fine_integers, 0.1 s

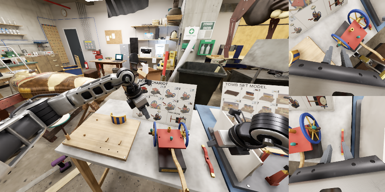R 433 -218 123, 42 11 -90, 19 -98 -3, 32. L 488 84 186, 14 -36 -92, -80 -59 11, 26. Base. Camera 129 18 491, 86 17 -49, 20 -98 0
43293,-21843,12318,-29849,-2816,-6724,3230,48824,8382,18561,25528,-12622,4127,2627,0,0,0

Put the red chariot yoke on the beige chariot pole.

42987,-22650,7535,-30443,-1035,-6345,3230,51139,12846,18257,24526,-14048,3936,2627,-1,3,2
